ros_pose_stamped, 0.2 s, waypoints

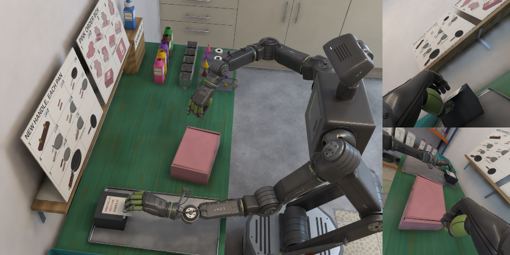R 534 -128 944, 6 11 -99, 55 82 13, 0, tips 14 45 123, 21 52 126, 4 49 125, -12 51 121, -28 89 109. L 748 322 889, 87 -1 -50, -50 3 -87, 26, tips 15 -26 124, 21 -67 125, 4 -66 125, -12 -67 122, -28 -69 109. Base. Camera 452 1118 2160, 7 -69 -72, -99 -12 2
right_pose: {position: {x: 0.5345, y: -0.1276, z: 0.9441}, orientation: {x: 0.292, y: 0.954, z: 0.062, w: 0.014}}
right_gripper: {position: 0.0000}
right_thumb: {thumb_x: 0.0144, thumb_y: 0.0450, thumb_z: 0.1228}
right_index: {index_x: 0.0205, index_y: 0.0518, index_z: 0.1257}
right_middle: {middle_x: 0.0044, middle_y: 0.0490, middle_z: 0.1247}
right_ring: {ring_x: -0.0121, ring_y: 0.0511, ring_z: 0.1214}
right_little: {little_x: -0.0278, little_y: 0.0890, little_z: 0.1089}
left_pose: {position: {x: 0.7482, y: 0.3222, z: 0.8895}, orientation: {x: -0.601, y: 0.622, z: -0.353, w: 0.357}}
left_gripper: {position: 0.0256}
left_thumb: {thumb_x: 0.0152, thumb_y: -0.0261, thumb_z: 0.1242}
left_index: {index_x: 0.0211, index_y: -0.0668, index_z: 0.1253}
left_middle: {middle_x: 0.0042, middle_y: -0.0665, middle_z: 0.1252}
left_ring: {ring_x: -0.0124, ring_y: -0.0671, ring_z: 0.1219}
left_little: {little_x: -0.0276, little_y: -0.0694, little_z: 0.1090}
base: {forward: 0.0000, left: 0.0000, turn_left: 0.000}

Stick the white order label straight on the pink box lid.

right_thumb: {thumb_x: 0.0149, thumb_y: 0.0439, thumb_z: 0.1218}
right_index: {index_x: 0.0212, index_y: 0.0492, index_z: 0.1247}
right_middle: {middle_x: 0.0035, middle_y: 0.0495, middle_z: 0.1246}
right_ring: {ring_x: -0.0121, ring_y: 0.0516, ring_z: 0.1214}
right_little: {little_x: -0.0278, little_y: 0.0882, little_z: 0.1090}
left_pose: {position: {x: 0.7482, y: 0.3221, z: 0.8895}, orientation: {x: -0.601, y: 0.622, z: -0.353, w: 0.357}}
left_gripper: {position: 0.0185}
left_thumb: {thumb_x: 0.0152, thumb_y: -0.0300, thumb_z: 0.1242}
left_index: {index_x: 0.0211, index_y: -0.0620, index_z: 0.1253}
left_middle: {middle_x: 0.0042, middle_y: -0.0616, middle_z: 0.1252}
left_ring: {ring_x: -0.0124, ring_y: -0.0612, ring_z: 0.1219}
left_little: {little_x: -0.0275, little_y: -0.0645, little_z: 0.1090}
base: {forward: 0.0000, left: 0.0001, turn_left: 0.000}
